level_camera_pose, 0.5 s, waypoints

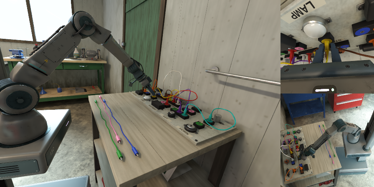R 108 264 831, 65 76 6, -9 0 100, 18. Base. Camera 318, 2 31 95, 100 -7 0
R527566458565576506491500600018 B500500500

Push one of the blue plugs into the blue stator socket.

R519557457564576506492499600018
